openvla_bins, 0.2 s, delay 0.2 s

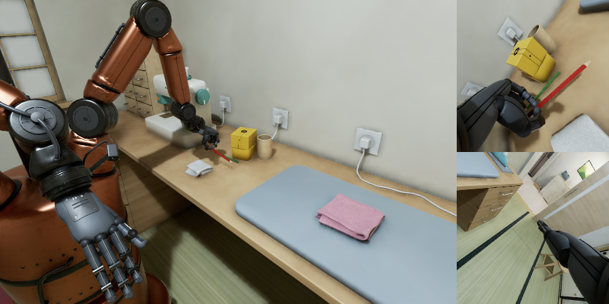R -178 161 400, 5 89 45, 68 29 -67, 22, tips 47 87 62, 22 118 85, 4 127 88, -14 119 85. L -66 -11 1062, 4 89 45, -72 35 -61, 0, tips 15 -27 91, 16 -42 92, 6 -38 54, -8 -35 48. Camera 523, -5 -89 -44

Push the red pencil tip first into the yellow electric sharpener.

131 117 163 129 119 115 73 128 128 128 128 128 128 128 128 128 128 128 128 134 103 118 150 145 133 0 128 128 128 128 128 128 128 129 129 128 128 128
